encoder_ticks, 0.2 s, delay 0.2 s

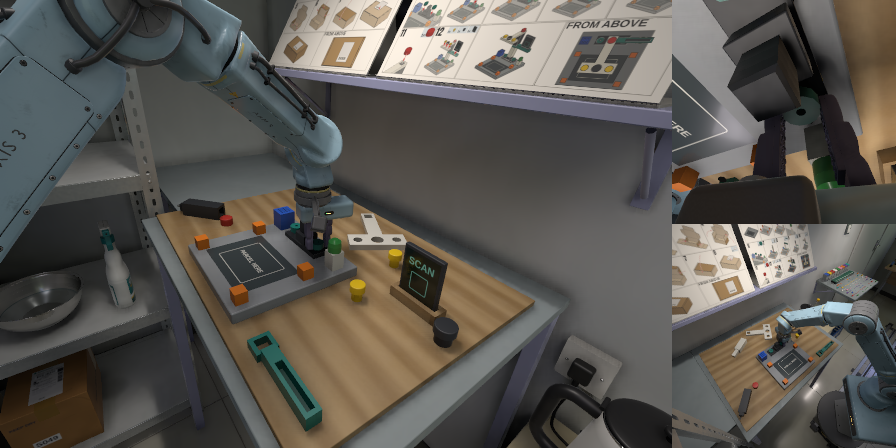R joints 14 40 -9 88 -10 61 -78, 595 -190 63, 0 0 -100, 59 -81 0, 25. Torso joints 465. Camera 43 -358 392, 87 19 -44, 24 -97 5
2204,2504,1944,3050,1940,2748,1163,25,465

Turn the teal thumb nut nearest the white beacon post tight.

2190,2507,1925,3046,1960,2752,1235,16,465
